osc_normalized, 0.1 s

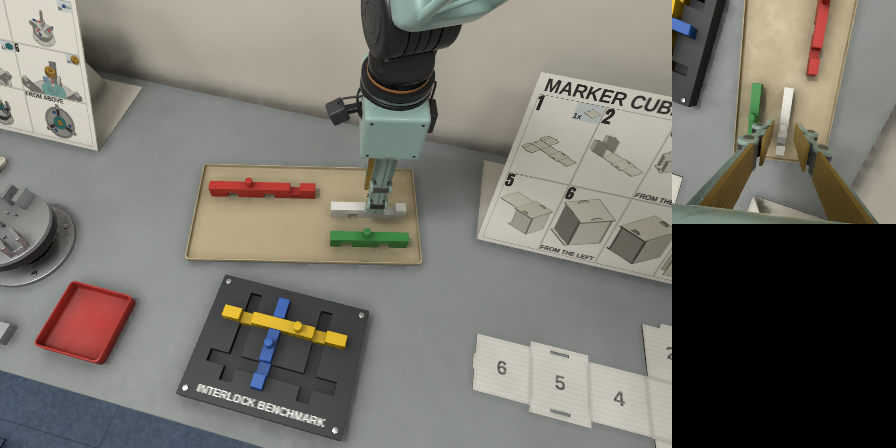R 869 156 80, 0 0 -100, 99 -11 0, 38. Base. Camera 469 284 688, 49 -8 -87, -10 -99 3

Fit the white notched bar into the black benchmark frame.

[0.000, -0.002, -0.031, 0.000, 0.000, 0.000, 0.57, 0.000, 0.000, 0.000]
